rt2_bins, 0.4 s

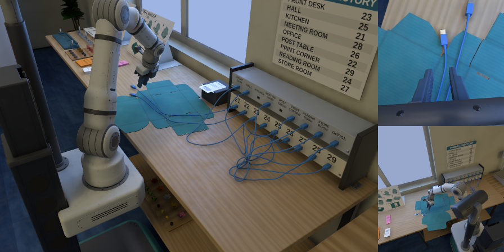R 401 395 95, -16 39 -91, 93 36 -1, 25. Base. Camera -147 -878 745, 45 71 -55, 84 -54 0

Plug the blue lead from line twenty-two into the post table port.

0 119 165 98 129 129 138 198 128 128 128
